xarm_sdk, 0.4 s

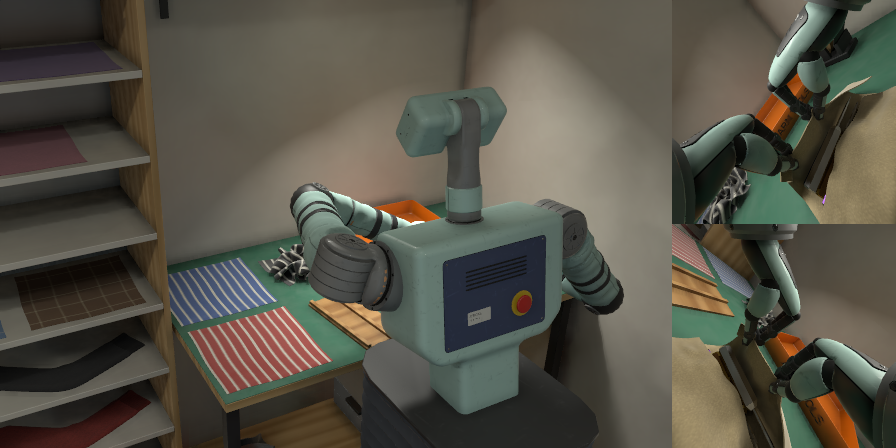R 460 -247 71, 29 15 -95, 83 45 32, 0, tips 13 32 105, 19 41 105, 4 37 105. L 457 -179 70, 20 -9 -98, -89 40 -22, 0, tips 13 -33 105, 18 -41 105, 3 -36 104. Base. Camera -899 811 1013, 78 -44 -44, -49 -87 2
right.set_servo_cartesian([460.1, -247.1, 71.0, 161.1, 0.2, 118.4])
right.set_gripper_position(0)
right.move_thumb(13.5, 32.4, 104.8)
right.move_index(18.7, 41.0, 105.1)
right.move_middle(4.3, 36.7, 104.5)
left.set_servo_cartesian([457.5, -179.1, 70.1, -167.3, 0.0, -114.0])
left.set_gripper_position(0)
left.move_thumb(12.8, -33.0, 105.3)
left.move_index(18.2, -41.1, 105.2)
left.move_middle(3.0, -35.6, 103.9)
base.move(0.0, 0.0, 0.0)

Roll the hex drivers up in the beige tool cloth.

right.set_servo_cartesian([479.4, -246.8, 67.0, 168.2, -0.1, 122.2])
right.move_thumb(16.0, 59.8, 91.2)
right.move_index(14.9, 22.8, 95.4)
right.move_middle(4.1, 28.7, 99.5)
left.set_servo_cartesian([476.5, -179.0, 66.3, -176.5, 0.2, -113.6])
left.move_thumb(16.7, -62.8, 90.7)
left.move_index(14.9, -20.6, 94.9)
left.move_middle(4.3, -29.3, 100.0)
